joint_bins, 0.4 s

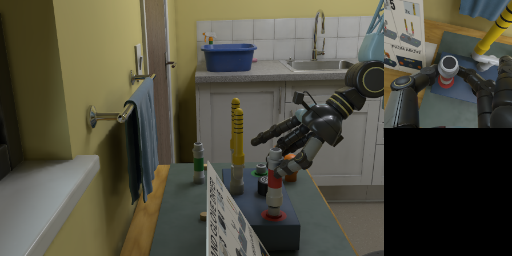R joints -41 32 -17 127 47 -24 75, 715 193 213, 72 -10 -68, -13 -99 1, 25, tips 0 -26 175, 30 108 170, 0 22 178, -30 99 175. Torso joints 524. Camera 1135 987 577, -25 -92 -29, -96 27 -3

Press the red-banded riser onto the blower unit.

131 133 132 127 124 124 133 16 128 128 128 128 128 128 128 128 128 128 128 128 128
